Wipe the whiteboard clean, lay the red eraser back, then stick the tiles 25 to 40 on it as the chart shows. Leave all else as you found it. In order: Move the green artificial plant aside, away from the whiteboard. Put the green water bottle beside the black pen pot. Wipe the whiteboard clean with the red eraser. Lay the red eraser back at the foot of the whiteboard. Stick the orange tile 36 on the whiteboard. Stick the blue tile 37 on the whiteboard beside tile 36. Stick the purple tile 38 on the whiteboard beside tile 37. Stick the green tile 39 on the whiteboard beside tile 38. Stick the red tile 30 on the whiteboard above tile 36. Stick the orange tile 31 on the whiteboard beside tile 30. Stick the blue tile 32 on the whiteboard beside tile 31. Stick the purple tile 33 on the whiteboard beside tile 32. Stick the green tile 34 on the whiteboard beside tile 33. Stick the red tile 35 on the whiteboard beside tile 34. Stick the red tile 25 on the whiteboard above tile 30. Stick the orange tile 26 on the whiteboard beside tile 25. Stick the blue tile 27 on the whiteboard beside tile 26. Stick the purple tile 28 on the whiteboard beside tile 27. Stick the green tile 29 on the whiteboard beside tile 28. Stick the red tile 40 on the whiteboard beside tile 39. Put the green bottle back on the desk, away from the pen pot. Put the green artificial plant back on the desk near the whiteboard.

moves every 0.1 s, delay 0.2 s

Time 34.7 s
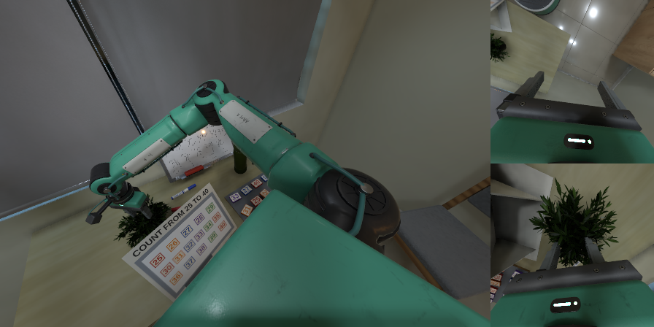C545 R404639319501600500400501509052e479548359 L337543200500600500438500422110e388515125 E450545

R503460501
R513457512
R525461525500501500540
R536472536500501500540
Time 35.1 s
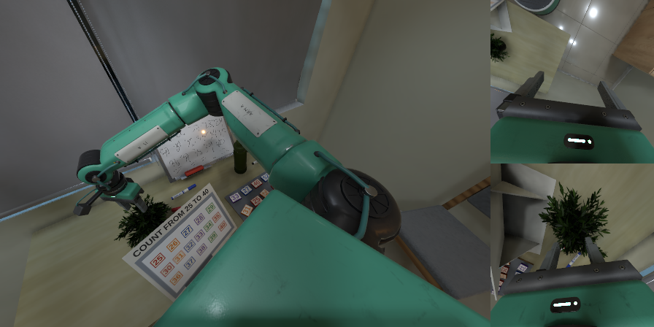C545 R406624321501600500400501509052e484539362 L337544200500600500438500422110e388515126 E450545

R542484543500500500540e548491521
R544491545500500500523e550495519
R544493545e551500517
R544495545500500499500e551502514
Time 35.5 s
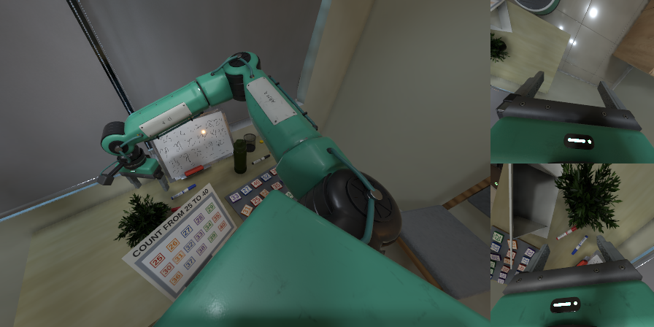C545 R421615339500600500400500510100e505534371 L337543200500600500438500422110e388515125 E450545

R545496545e551503511
R545496544e550504508
R545497545e549506505
R544498545e547506502
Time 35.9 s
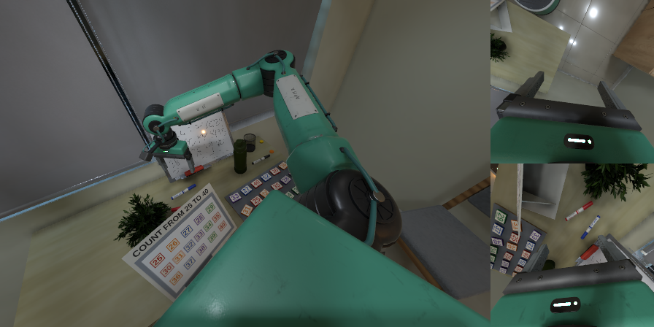C545 R440614359500600500400500510100e528535377 L337544200500600500438500422110e388515125 E450545

R544498545e544508500
R544499545e541509498
R544500545e539508496
R544500545e535509495
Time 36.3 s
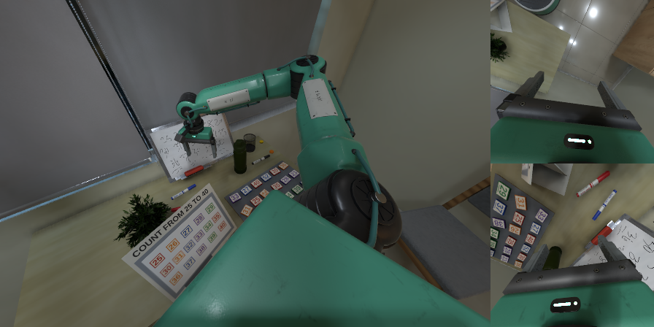C545 R458614379500600500400500510100e549538377 L337544200500600500438500422110e387515125 E450545

R544500545e532508494
R544502544e529507493
R543503543
R538505539
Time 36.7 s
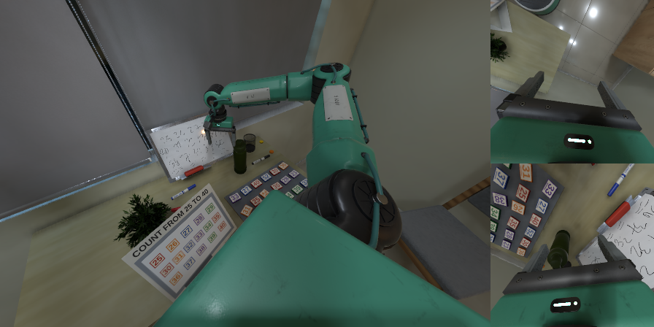C545 R477614400500600500400500510100e565542375 L337543200500600500438500422110e387515125 E450545

R532508533
R521510521
R511509510
R504505503
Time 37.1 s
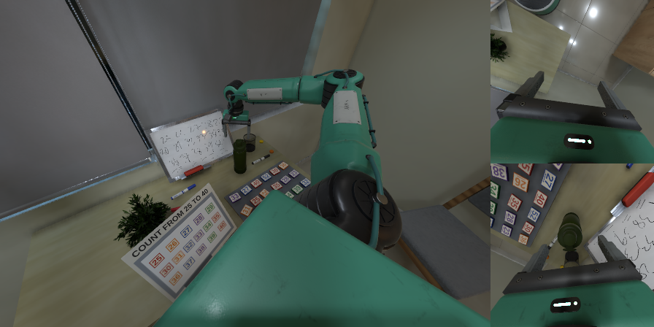C545 R490618414500600500400500510100e572545373 L337543200500600500438500422110e387515125 E450545

hold
hold
R501499499
R501500499
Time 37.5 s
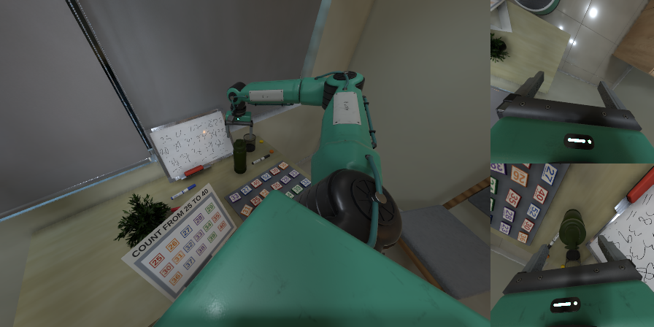C545 R491619415501600500400501510100e572546373 L337543200500600500438500422110e387515125 E450545

R501504499500499500500
R500510499
R500519499
R500526499500500501500
R501530499e493505503
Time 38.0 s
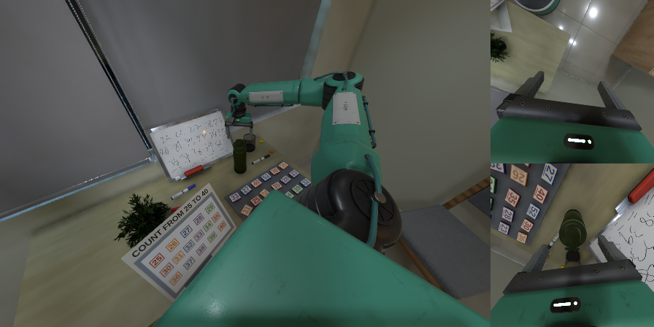C545 R491623415501600500400501509100e571547373 L337543200500600500438500422110e387515125 E450545

R501530499e490504504
R501525499e489502504
R500518499500499500484e492505503
R500510499e494503502
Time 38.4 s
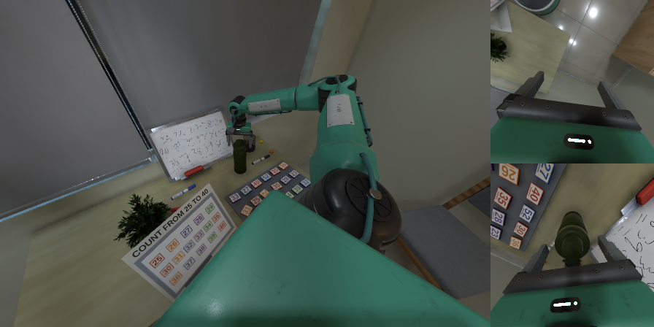C545 R491636415500600500400500509100e568549374 L337543200500600500438500422110e387515125 E450545

R501505499
hold
hold
R500499499500500500471
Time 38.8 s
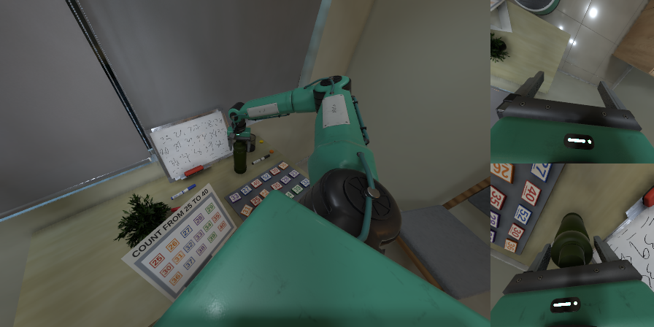C545 R491640415500600500400500508084e567550375 L337543200500600500438500422110e387515125 E450545

hold
hold
R501499499
hold
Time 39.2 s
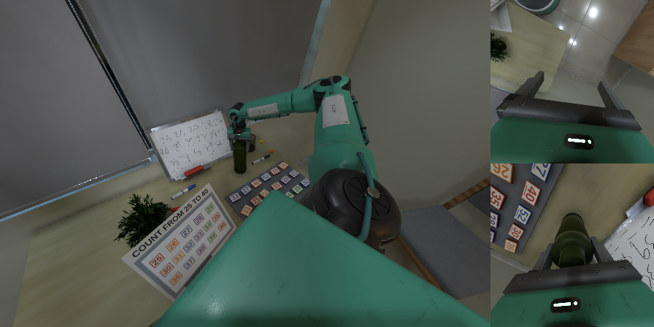C545 R491640415500600500400500508072e567550375 L337543200500600500438500422110e387515125 E450545

hold
R500495498501501501500
R500490499
R501482503500503500500
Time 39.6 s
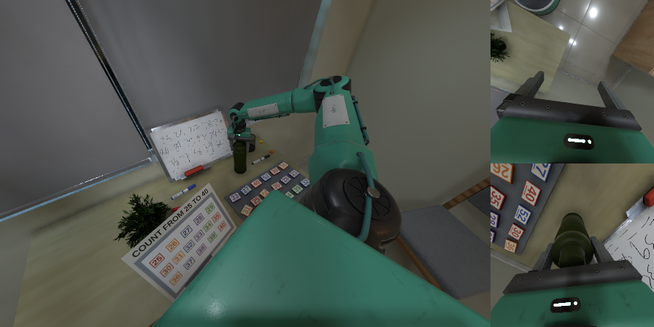C545 R491640415500600500400500508072e568550374 L337543200500600500438500422110e387515125 E450545

R504478508500508500500
R507479519501516501500
R510482530500523501500
R511489539500526500500
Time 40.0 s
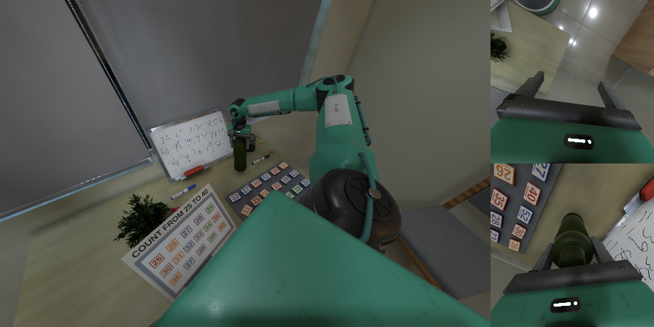C545 R492634418500600500402500518072e569549374 L337543200500600500438500422110e387515125 E450545

R513498541501525500500
R512504535501519500500
R509504527501511500500
R506502516
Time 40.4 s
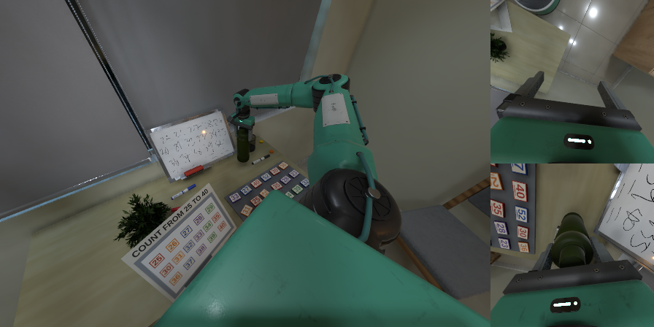C545 R497632435499600500415499552072e563549375 L337543200500600499438500422110e387515125 E450545

R504500508501501500500e490500503
R502498503e492497502
Re495498501
hold
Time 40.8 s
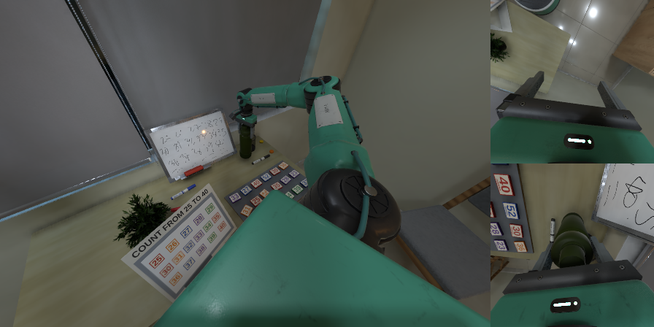C545 R499634441499600500418499558072e559549376 L337543199500600499438499422110e387515125 E450545

hold
hold
hold
R500496498
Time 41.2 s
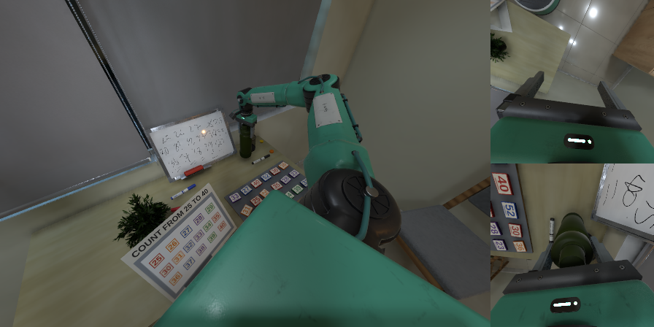C545 R499634442499600501418499558072e559549376 L337543199500600500438500422110e387515125 E450545

R499496497
hold
hold
hold
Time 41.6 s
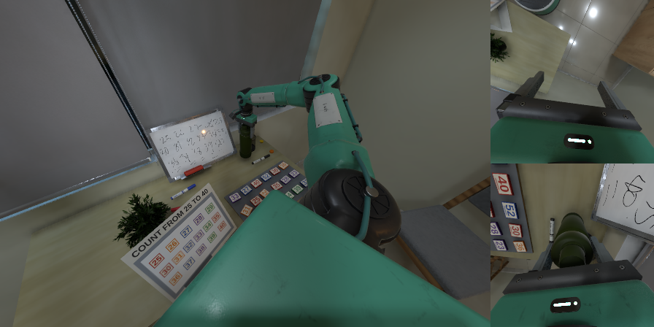C545 R499634441499600501418499558072e559549376 L337543199500600499438500422110e387515125 E450545

R500497500
R498499502
R494502505
R492504508500500499500
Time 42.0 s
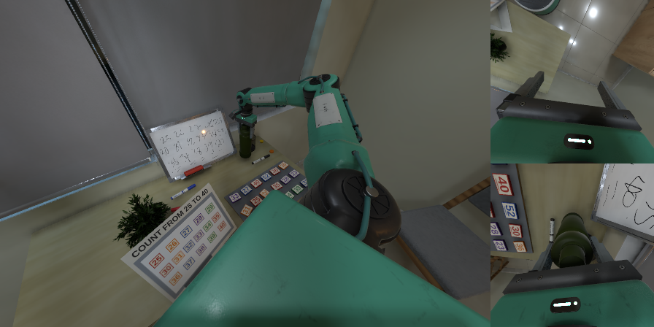C545 R498634442499600501418499558072e558549376 L337543199500600499438500422110e387515125 E450545

R491504509
R492503509
R495502506500500500500
R497501504
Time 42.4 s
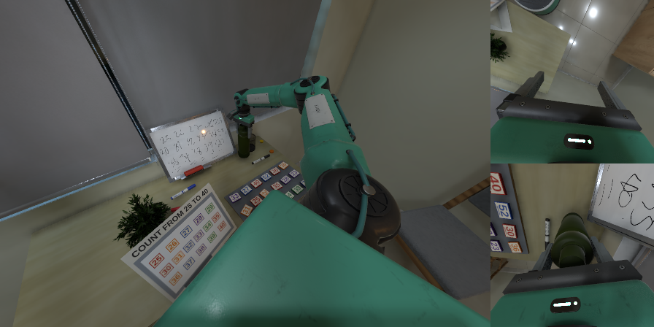C545 R495637446500600500418500558072e551552378 L337543199500600499438500422110e387515125 E450545

R499500501
R500500499
R500500499
R500500499500500500524
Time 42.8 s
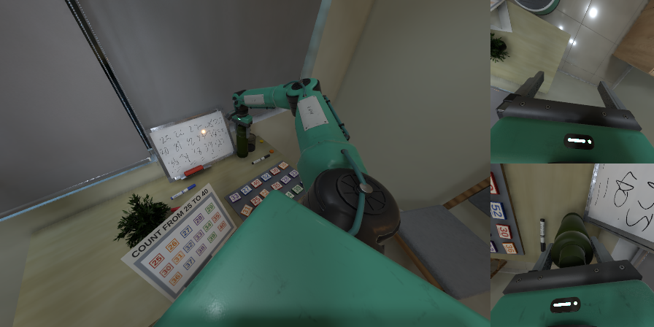C545 R493639448500600500418500557072e548553378 L337543199500600499438500422110e387515125 E450545

hold
hold
hold
R501500499
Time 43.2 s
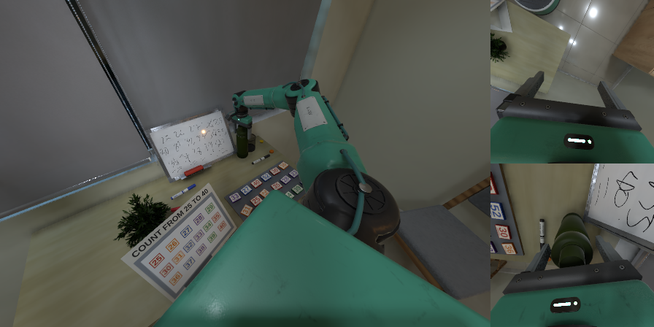C545 R493640448500600500418500558096e547553379 L337543200500600500438500422110e387515125 E450545

hold
hold
hold
R501495499
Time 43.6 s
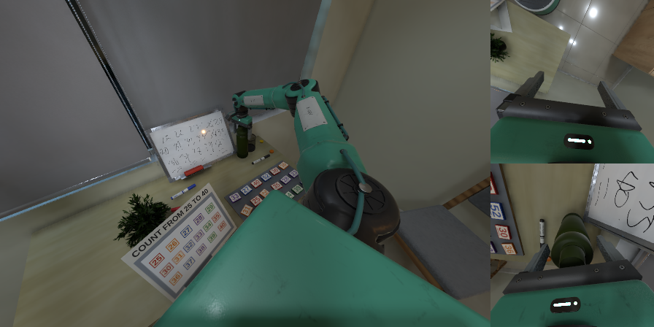C545 R493640448500600500418500558096e547554378 L337543200500600500438500422110e387515125 E450545

R501490499
R501486499
R501481499
R500467499
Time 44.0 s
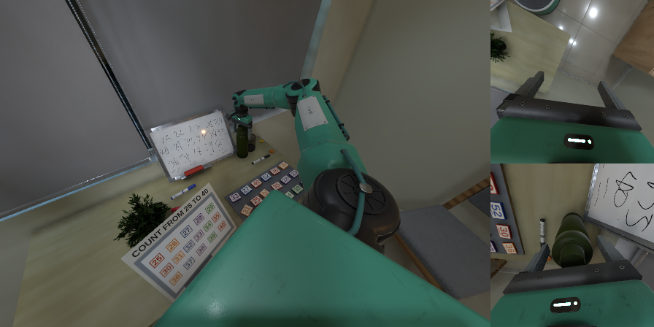C545 R493638448500600500418500557096e548552378 L337543200500600500438500422110e387515125 E450545

R499455497500499500500
R491453490500494500500
R480462480499488500514e498481499
R467486470498481499500e488489501
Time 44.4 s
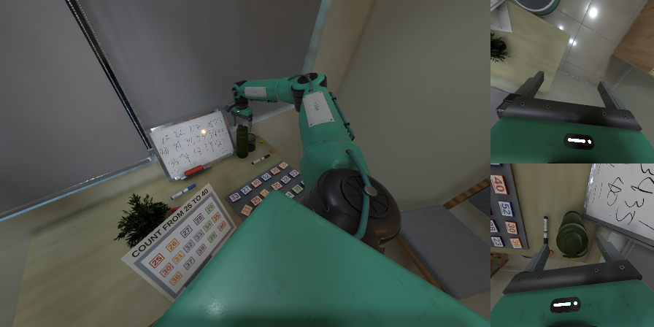C545 R493623447500600500417500556096e552546377 L337543200500600500438500422110e387515125 E450545

R457509463499476499500
R453523462500473499500
R452526464500473500500
R452527465500473500500
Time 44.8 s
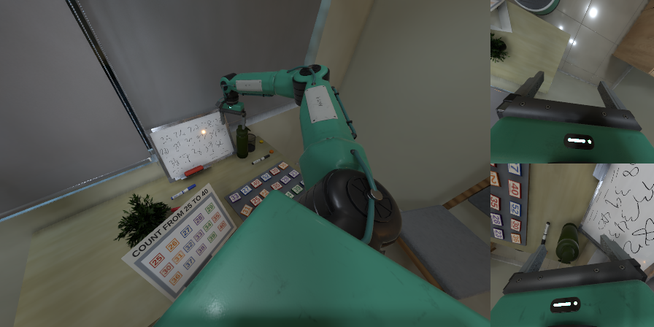C545 R477620434501600499404502528110e547544378 L337543200500600500438500422110e387515125 E450545

R452527467500473500500e461508502
R450527469500474500500e456509500
R448528471500474501500e454514498
R447528474500474501500e451517495
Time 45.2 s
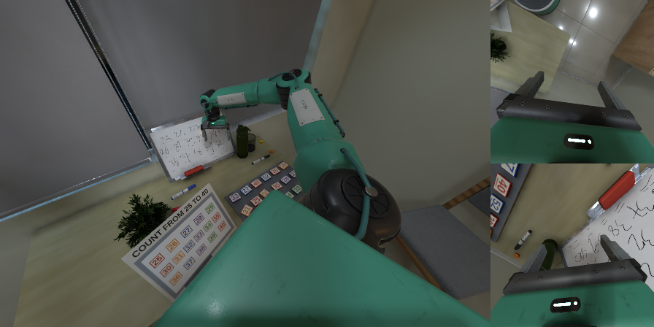C545 R456633419502600500401502487110e531548378 L337543200500600500438500422110e387515125 E450545

R448527477500476501500
R454528482499479501500
R463529487499484501500
R478524493500491502500
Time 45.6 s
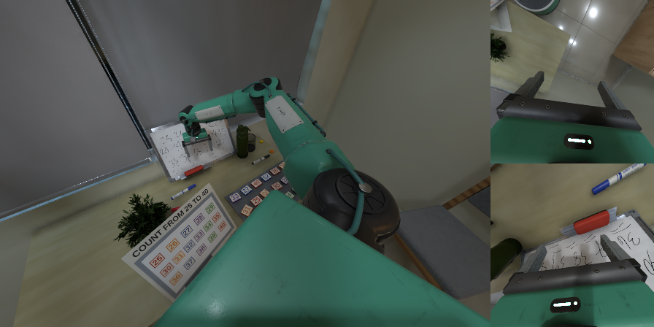C545 R433645408501600500413501452110e511556375 L337543200500600500438500422110e388515125 E450545

R492517497500496502500
R500508500
hold
hold
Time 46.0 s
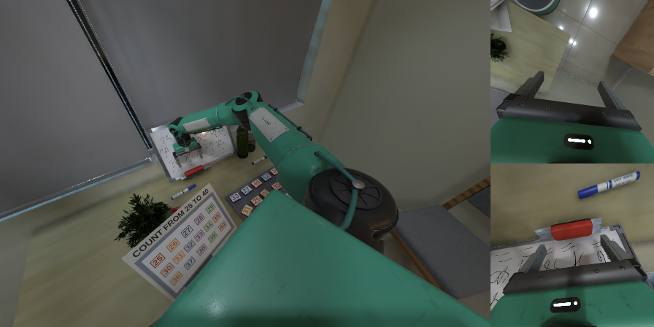C545 R425655405500600499419500441110e504562372 L337543199500600500438500422110e388515125 E450545

hold
hold
hold
R502499500
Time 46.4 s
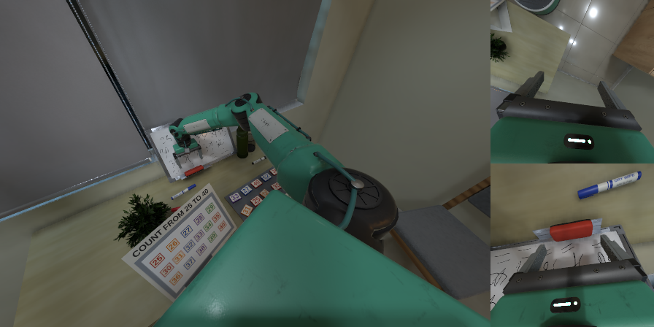C545 R425655405500600500419500441110e504562372 L337543199500600500438500422110e388515125 E450545

R502500501
R502500501
hold
hold
R500504500502498497500
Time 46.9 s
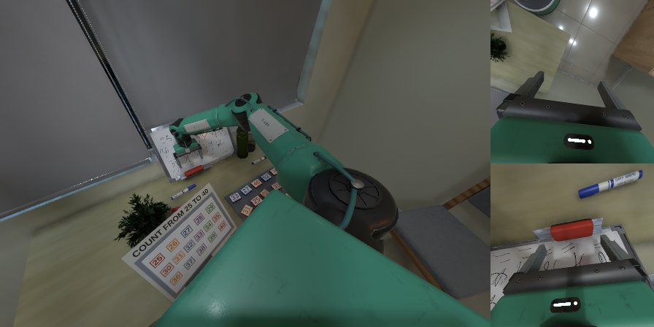C545 R425655405500600500419500441110e504562372 L337543199500600500438500422110e388515125 E450545

R499510500504496495500
R497515499505496494500
R497516499504496494500
R499516499503497496500
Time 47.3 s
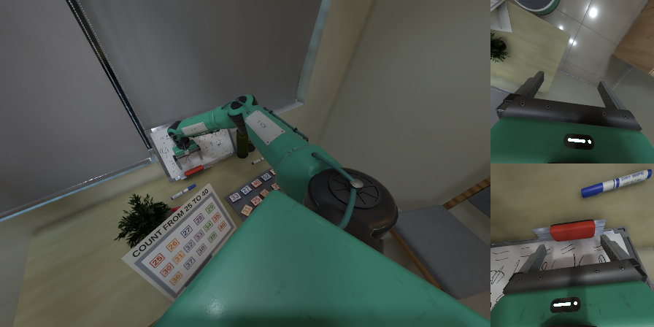C545 R424659405506600504422507438110e499564370 L337543199500600500438500422110e388515125 E450545

R501515500
R503512500
R504508501500500500500
R504503502
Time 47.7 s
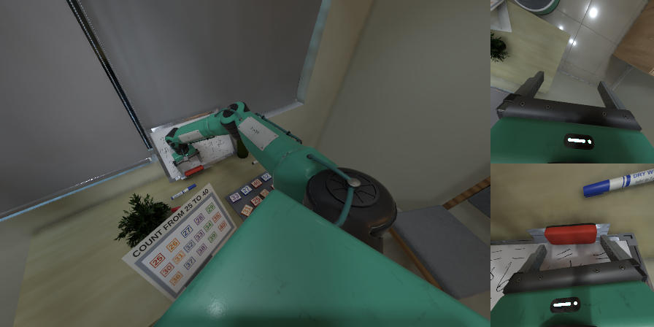C545 R424666405509599507424512436110e495569368 L337543199500600500438500422110e388515125 E450545

R504501501
R504500501499501501500
R503501500499501502500
R503503500498502504500
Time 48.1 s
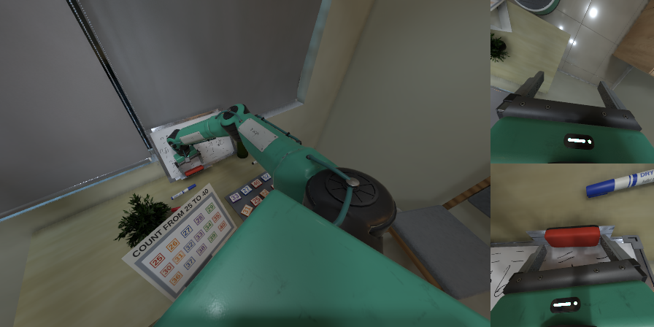C545 R425668406509599507424511436110e496570368 L337543199500600500438500422110e388515125 E450545

R503505498496504505500
R503506498496504506500
R502505499497504505500
R502502499498502503500
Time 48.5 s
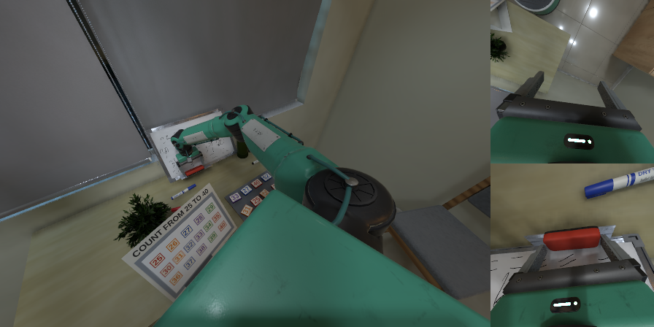C545 R425670406503600502421503439110e499572369 L337543199500600500438500422110e388515125 E450545

hold
hold
R501499499500500500480
hold
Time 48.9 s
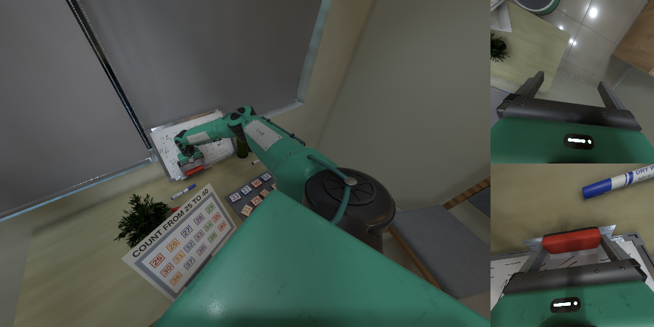C545 R426671406500600500419500441110e500572370 L337543199500600500438500422110e388515125 E450545

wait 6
R501499499
hold
R501500499
hold
hold
R502493498
R503485497500502500500
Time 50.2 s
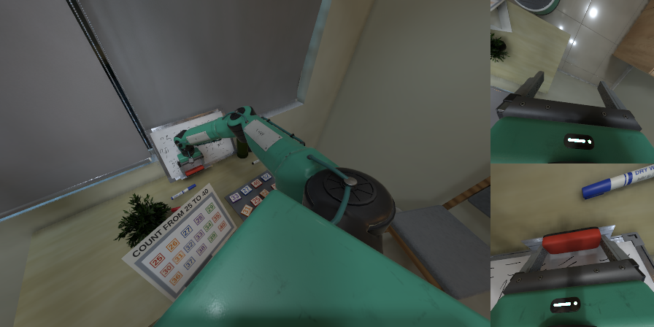C545 R426671405500600500419500441107e500572370 L337543199500600500438500422110e388515125 E450545

R505472498501510501500
R505463499502519503500e514472509
R504462502503530504500
R502466505504538505500
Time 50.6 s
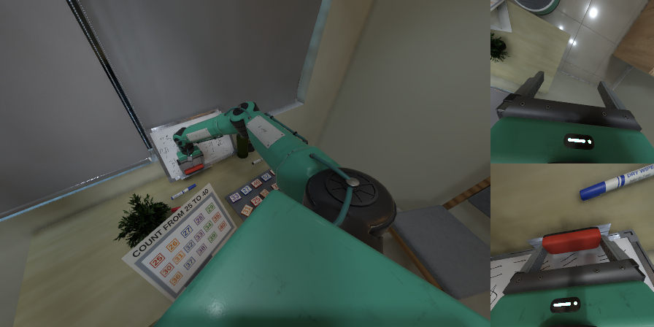C545 R427662404499600501414500450107e506563373 L337543199500600500438500422110e388515125 E450545

R501471507504542506500
R500473509503543508500
R500475510502543509500
R500476509502543510500
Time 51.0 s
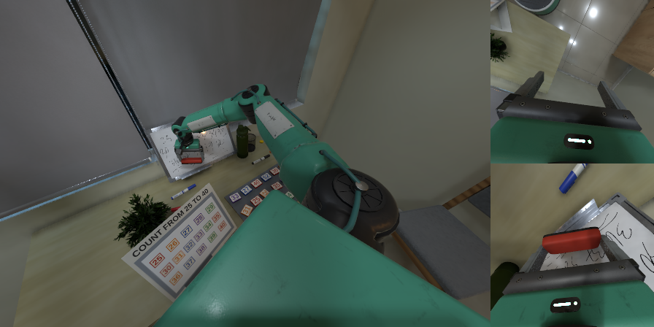C545 R427648407493599509400493505107e512554375 L337543199500600500438500422110e388515125 E450545

R500477509502543511500e504484501
R499478509501543511500
R499478510500542512500
R500479510499542514500
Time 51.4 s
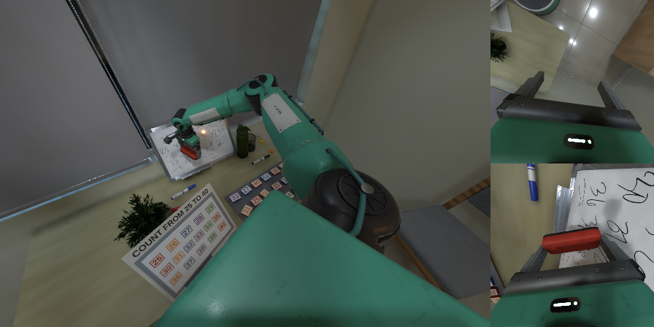C545 R426638411487598518426478563107e515547376 L337543199500600500438500422110e388515125 E450545

R500478510499542515500
R499479509498541516500
R499479509497541516500e504489499
R500479510497541517500
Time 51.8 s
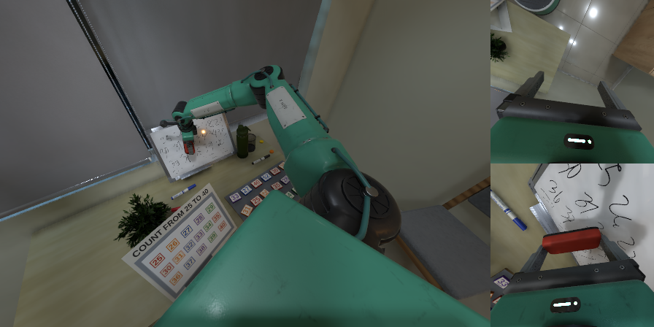C545 R425629415480595526483471594107e520543376 L337543199500600500438500422110e388515125 E450545

R499479510497540518500
R499480509496539519500
R499481508495535518500
R500484507495530516500
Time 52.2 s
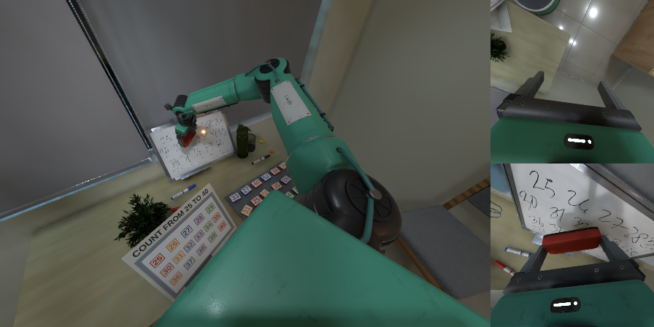C545 R424621420475590534547480586107e523539377 L337543199500600500438500422110e388515125 E450545

R500488505497521512500
R500492503499513507500
R501496501499506503500
hold
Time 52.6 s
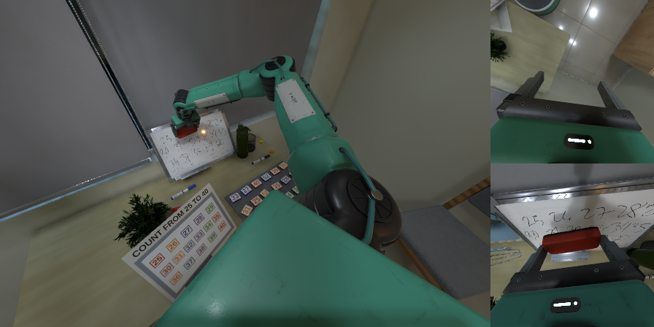C545 R423615423471587540579498562107e525538377 L337543199500600500438500422110e387515125 E450545

hold
hold
R499502502e492500499
R496506506
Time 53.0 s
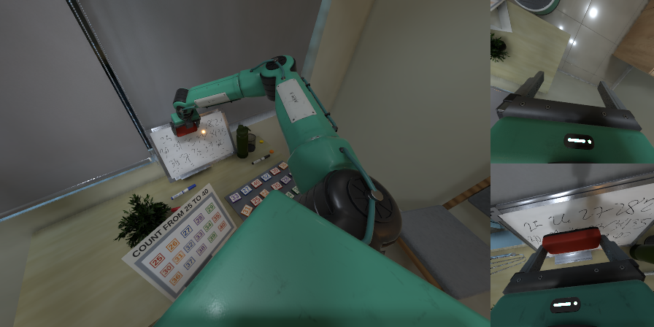C545 R423614423471587540581500559107e525538377 L337543199500600500438500422110e388515125 E450545

R490511511500501501500
R486516515
R485518517
R486517516
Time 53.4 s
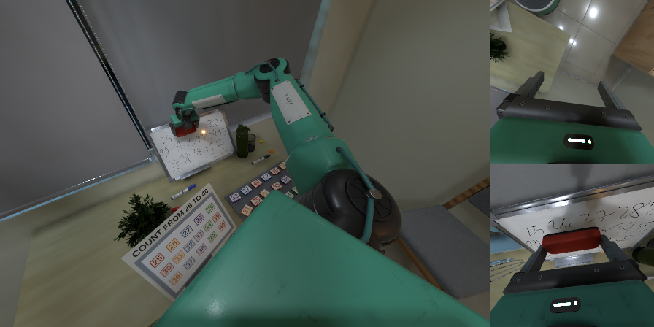C545 R419619428471587540581501558107e519541376 L337543200500600500438500422110e387515125 E450545

R490512512
R495506508
R499502504
R500500501
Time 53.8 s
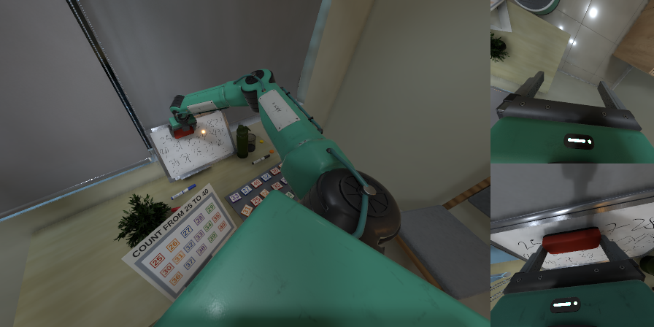C545 R414625433471587540581501558107e511547375 L337543199500600500438500422110e388515125 E450545

R500499500
hold
hold
R501502499501499500500
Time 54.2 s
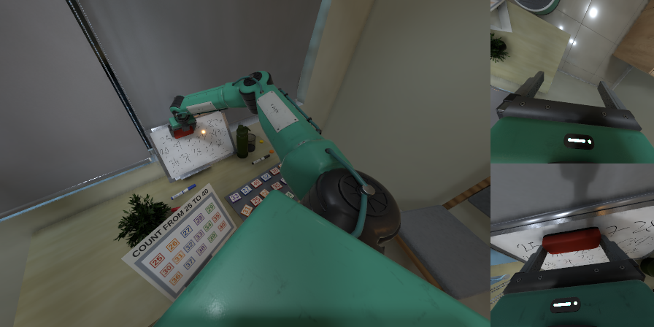C545 R414625434470587540581501559107e510547375 L337543199500600500438500422110e388515125 E450545

R502506497
R505513494
R508521490500500500500
R511531486
